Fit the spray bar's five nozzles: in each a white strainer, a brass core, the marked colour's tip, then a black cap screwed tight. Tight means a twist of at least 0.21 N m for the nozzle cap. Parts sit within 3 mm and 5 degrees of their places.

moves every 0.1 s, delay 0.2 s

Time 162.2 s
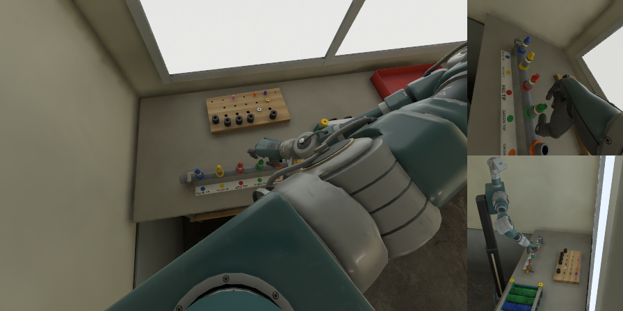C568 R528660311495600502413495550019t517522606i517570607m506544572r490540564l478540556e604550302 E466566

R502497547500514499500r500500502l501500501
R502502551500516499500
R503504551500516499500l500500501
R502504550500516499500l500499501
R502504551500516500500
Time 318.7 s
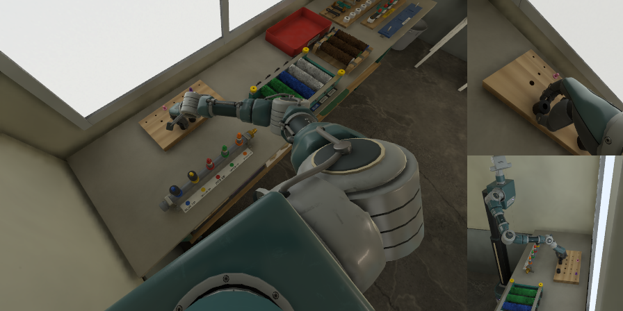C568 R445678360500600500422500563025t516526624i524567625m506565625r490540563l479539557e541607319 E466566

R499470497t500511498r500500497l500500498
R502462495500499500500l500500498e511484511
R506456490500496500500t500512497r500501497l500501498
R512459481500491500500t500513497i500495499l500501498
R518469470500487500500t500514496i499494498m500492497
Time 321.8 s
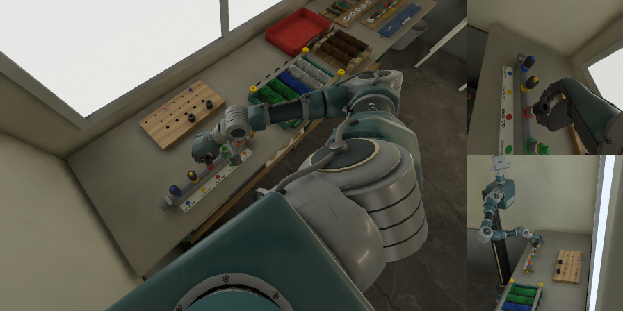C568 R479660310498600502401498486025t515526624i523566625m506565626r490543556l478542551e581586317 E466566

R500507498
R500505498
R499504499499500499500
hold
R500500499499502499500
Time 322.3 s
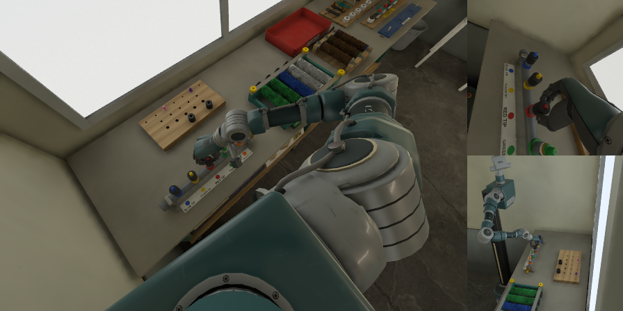C568 R479663310498600501401499486025t515527624i523567625m506565626r490543556l478542551e580588317 E466566

R500500498499511499500
R500500498500521499500
R501500498500528500500
R500500498500532500500
R500500498501537500500t502513497i500494499m499491496
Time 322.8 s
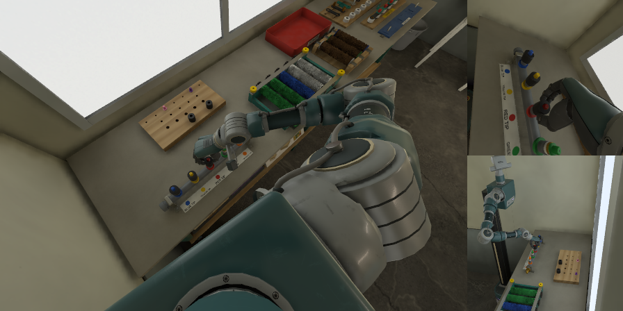C568 R479664310500600500401500512025t514526624i523567625m506565626r490543556l478542551e582592313 E466566

R500499498501542500500
R500499498501546500500
R500499498500549500500e480543470
R500499498500551500500
R500499498501550500500
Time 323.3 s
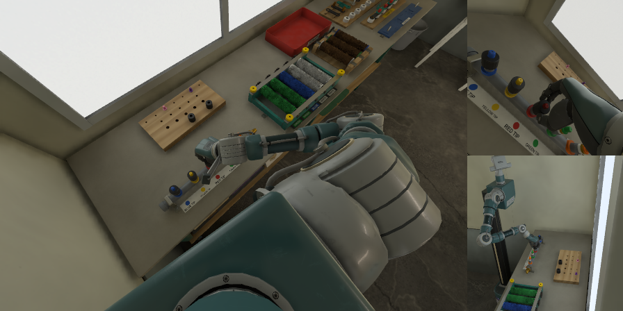C568 R479663310500600500431500572024t515527624i524567625m505565625r490543556l478542551e578611299 E466566

R500499497501543500500e464535471
R500499497501534499500
R500499498500519499500
R500499498500507499500
hold
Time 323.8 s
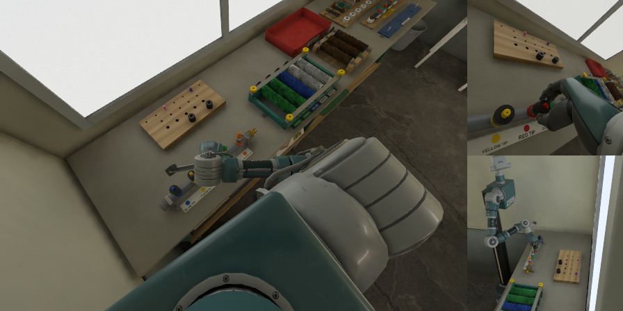C568 R479663310500600500501500600024t515527624i524567625m505565625r490543556l478542551e562627286 E466566

hold
R500499498500499500500t500510498i499495499m500493498
R500499498500498500500t500503499i500498499m500498499
Rt500499500i500501500m500501500
Rt500499500i500501500m500501500
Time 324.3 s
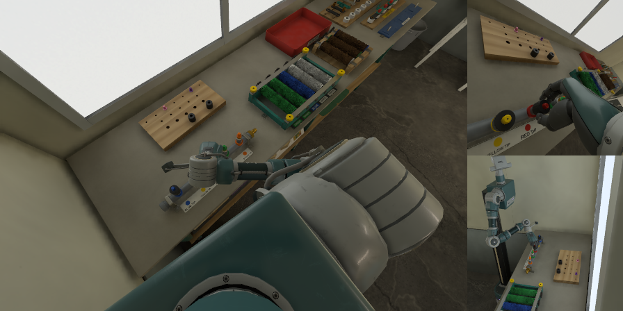C568 R479663310500600500501500600026t515526624i525567625m506565626r490543556l478542551e562627285 E466566

Rt500498500i500502500m500502500
R500499498500497500500t500498500i500502500m500502500
R499499499500485500500t500494500i500506500m500507500r500499501l500499501
R499500499500471500500t500493500i499507500m500509500r500499502l500500503
R500500500500460500500r500498506l500499503e536466530
R500499499500452500500r500499504l501498506
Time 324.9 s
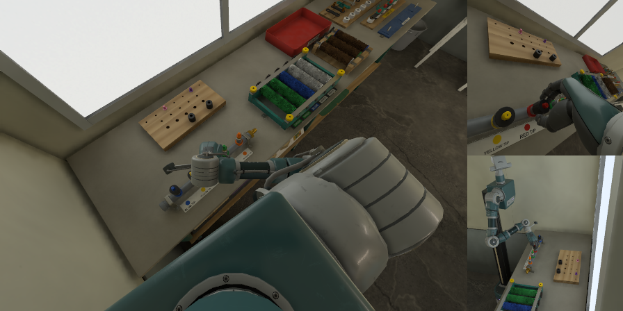C568 R479663310500600500486500599035t515522624i525573626m506571626r490543556l478541552e568623290 E466566

R499499499500449500500m501501500r500498506
R499499499500448500500r500499505l500500503
R499499499500449500500l500500502
R499499499499452500500r500500502
R499499500499457501500r500500501e499461530
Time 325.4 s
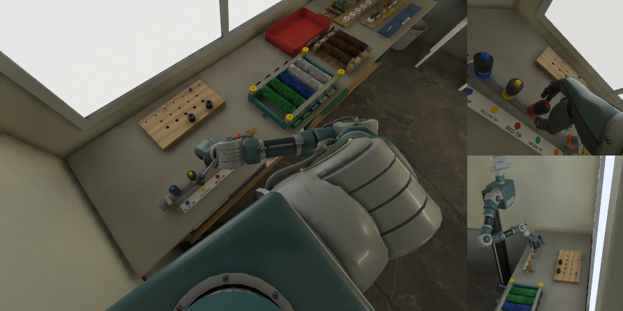C568 R479663310501600501410500543044t515517624i524577625m506576626r490540565l478540558e582600307 E466566

R499498501500461501500l501500501
R499498501500463501500
R499499499499464500500
R499499499499463500500
R499499499500461500500
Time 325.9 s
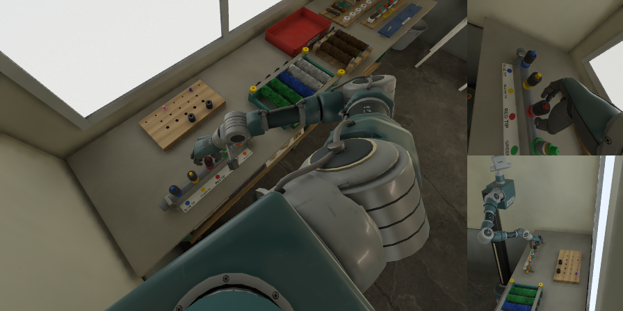C568 R479663310500600500404500472045t515517624i524577625m507576626r490540566l479539559e578585320 E466566

R499500499500457500500
R499500498500453500500
R498499498500450500500
R499499498500448500500
R499500498500448499500
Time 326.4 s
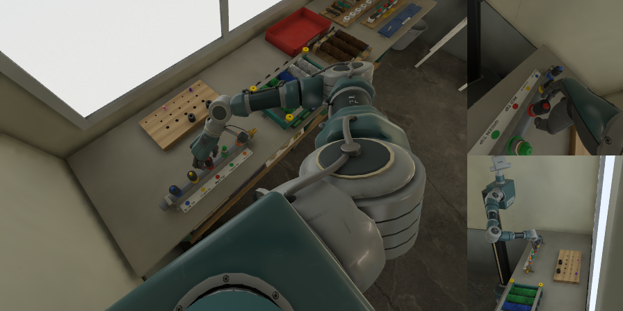C568 R479663310500600500445500416045t515517624i524577625m507576626r490540566l479539559e563587326 E466566

R499500498500448499500
R499500498501448499500e454500508
R500500499501448499500
R500500499501448499500
R500500498501448499500
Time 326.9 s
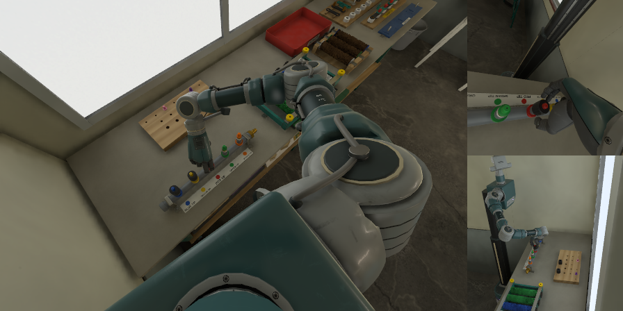C568 R479663310500600499546499411045t515517624i524577625m507576626r490540566l479539559e540589331 E466566

R500500498501448500500e468493502
R499500498501449500500e469484504
R499500499501456500500e473481505
R499499498500465500500e476478505
R500500498500478499500e483482504
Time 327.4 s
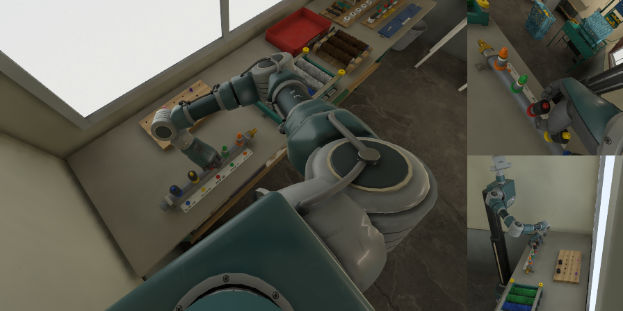C568 R479663310500600500598500482045t515517624i524577625m507576626r490540566l479539559e524584333 E466566

hold
R500500499500498500500
hold
hold
Rt500501500i500499500m500498500
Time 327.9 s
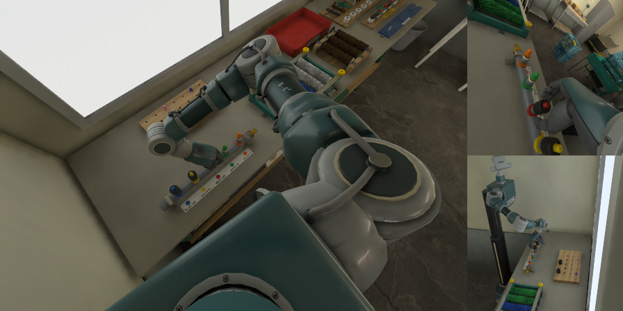C568 R479663311500600500600500502045t515517624i524577625m507576626r490540566l479539559e520579334 E466566

Rt500505500i500495500m500494500
hold
Ri500495500m500494500
Rt499504500i500495500m500494500
Ri500495500m500494500
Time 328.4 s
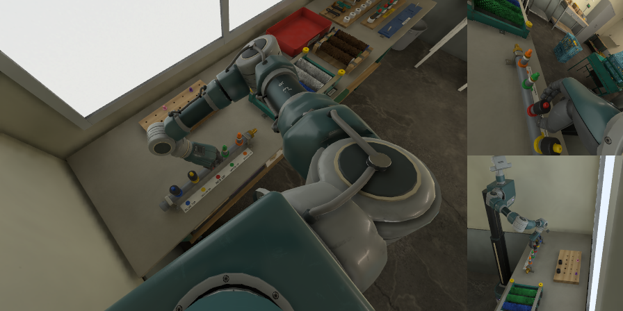C568 R479663310500600500600500502035t516521624i524572625m507570626r490540566l479539559e520579334 E466566

Rt500504500i500495500m500499499
Rt500504500i500499500
Rt500504500
Rt500504500
Rt500501500i500497500m500498500
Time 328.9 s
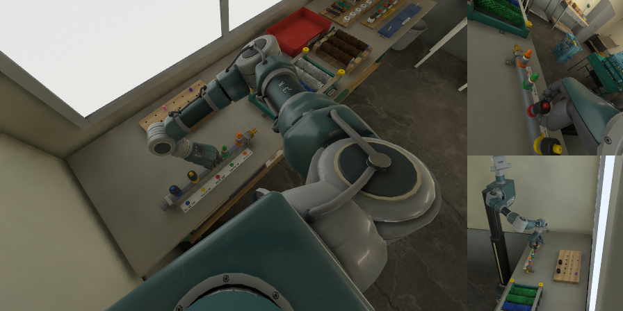C568 R479663310500600500600500502027t515527624i524569626m507569625r490540566l479539559e520579334 E466566

Rt501506499i499493499m500495499r500500499l500500499
Rt501511497i499491498m499492498r500500497l500500497
Rt501513496i499491497m499492497
R499500498500501500500t501514496i499490497m500492497r500500497
R499499498500511500500r500500497l501501498
R499499498500526500500l501501498
R499500499500540500500r500500497l501501498
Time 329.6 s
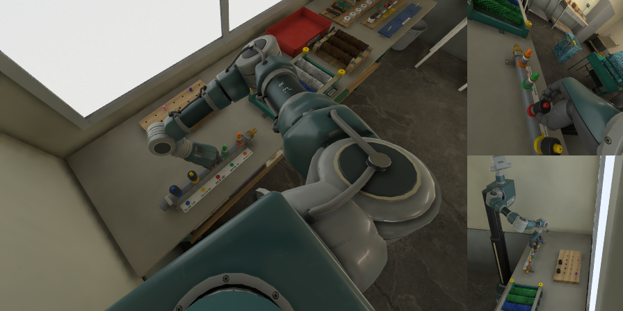C568 R479663310500600500600499496024t515528624i525567625m507567625r490540562l479540556e520579334 E466566

R499499498500549500500r500500497l500500498
R499499498500553500500e530505501
R499500498500554500500r500501497l500500498
R500499498500554500500
R500499498500554501500e545502497
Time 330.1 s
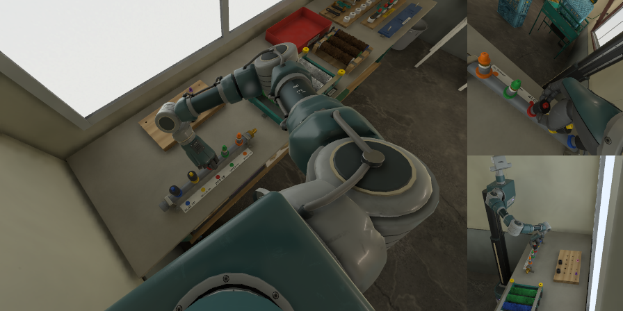C568 R479663310501600500553499415024t515528624i525567625m507567625r490540558l479540553e533583333 E466566

R499499498500554501500i498491498m499493498r499501499l500501499
R499499498500554501500
R499499498500553501500e546495491
R499499498500550501500t501515496r500502499l500501499
R499499498500545501500
